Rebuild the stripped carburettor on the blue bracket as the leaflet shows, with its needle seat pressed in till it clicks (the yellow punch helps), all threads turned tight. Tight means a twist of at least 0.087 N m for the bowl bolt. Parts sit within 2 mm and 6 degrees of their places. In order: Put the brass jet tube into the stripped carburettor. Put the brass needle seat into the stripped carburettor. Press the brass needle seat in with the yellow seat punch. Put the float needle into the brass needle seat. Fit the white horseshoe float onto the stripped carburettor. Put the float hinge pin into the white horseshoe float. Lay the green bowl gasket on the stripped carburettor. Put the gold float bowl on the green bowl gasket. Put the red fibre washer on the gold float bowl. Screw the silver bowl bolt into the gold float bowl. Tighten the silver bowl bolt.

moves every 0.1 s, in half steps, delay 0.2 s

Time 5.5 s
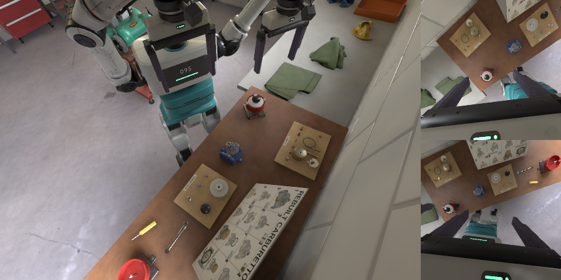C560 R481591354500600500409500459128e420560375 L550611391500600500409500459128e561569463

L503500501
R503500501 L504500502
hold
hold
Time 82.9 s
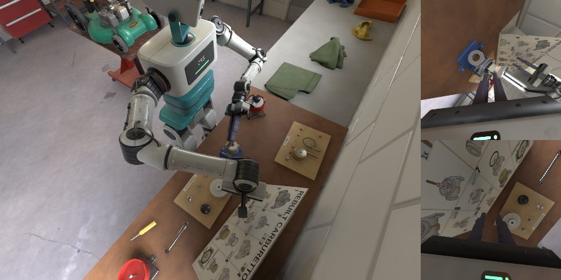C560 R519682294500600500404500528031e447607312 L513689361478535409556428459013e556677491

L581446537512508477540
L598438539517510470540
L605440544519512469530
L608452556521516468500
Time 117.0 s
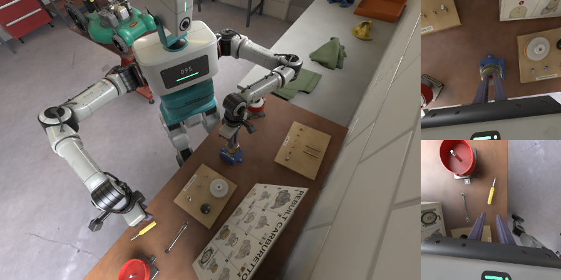C560 R432682281500600500433500574031e379608334 L515687356500600500441500419014e570627406

L500502500500500500508
hold
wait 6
L504490500
L512478498500500500503
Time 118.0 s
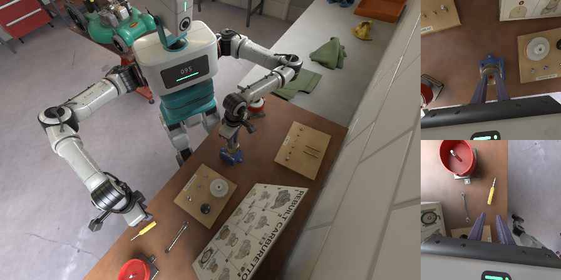C560 R432682281500600500433500574031e379608334 L515687356500600500441500419022e570627406

L542478492500498500500
L573486491
L593498486500496500500
L604510484500496500500e531504542
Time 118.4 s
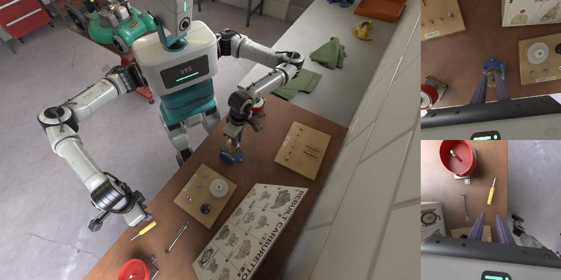C560 R431682281500600500433500574031e379608334 L521683355500600500441500419022e572626408

L604522484500496500500e525506539
L602530485500496500500e520512530
L601532484499496498500e517518525
L601532484499496498500e512510521
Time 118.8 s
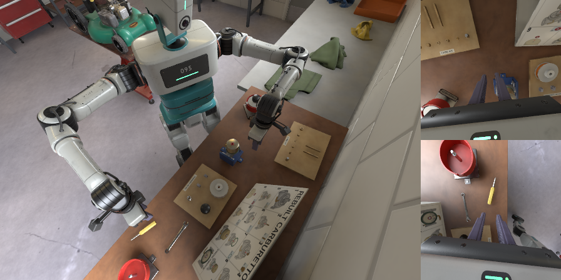C560 R432682281500600500433500574031e379607334 L544687352499600500444500417025e578626417

L600538486499496498500e508512514
L599536485499496498500e504512507
L589536486499496498500e501510502
L572536489e498514497
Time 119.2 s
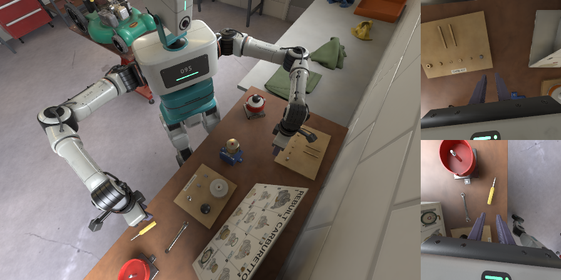C560 R432682281500600500433500574031e379607334 L567694348500600500446500416025e581630422

L542532492499498498500e498512497
L514528497e499508498
L502516499e500506500
Le500504500
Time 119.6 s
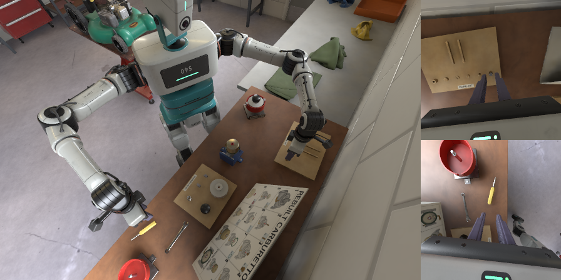C560 R432682281500600500433500574031e379607334 L580702346500600500448500415025e580633421

hold
hold
hold
hold
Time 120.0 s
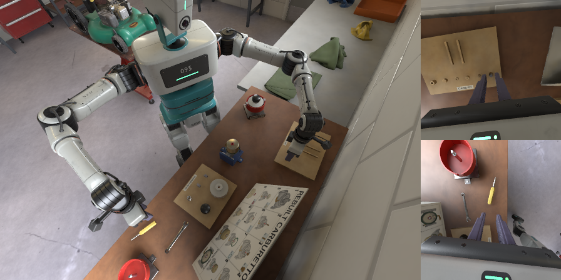C560 R432682281500600500433500574031e379607334 L580703346500600500448500415025e580634421

hold
L500510500
L500520500
L500524500
L497520499
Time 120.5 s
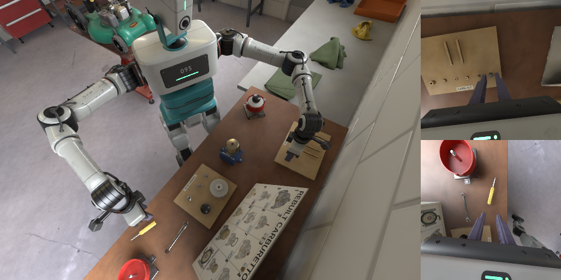C560 R432682281500600500433500574031e379607334 L580704346500600500448500414025e580634421

hold
L500502500
hold
L500500500500500500482
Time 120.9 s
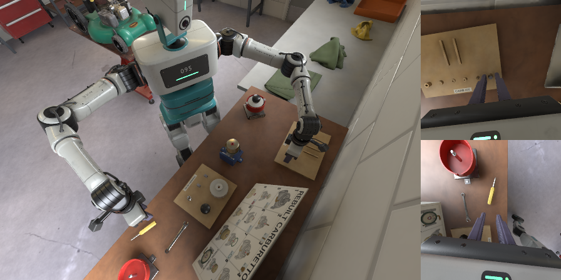C560 R432682281500600500433500574031e379607334 L580708346500600500448500415025e580636421

L500500500
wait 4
L500500500500500500497
hold
hold
L500486500
L496468500500498500500
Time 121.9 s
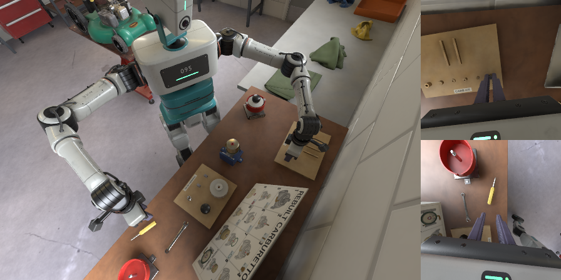C560 R432682281500600500433500574031e379607334 L579708346500600500448500415009e580636421

L475450505500494500500
L451442507500490500500
L428448511500486500500
L415456512501482502500e500478496
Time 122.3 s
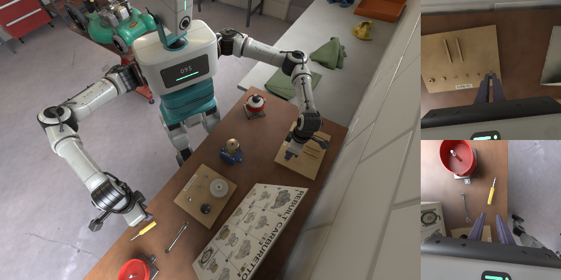C560 R432682281500600500433500574031e379607334 L577701347500600500450500413009e581633422

L409464515501482502500
L407464514501482502500
L408464513501482502500
L408466513501482502500
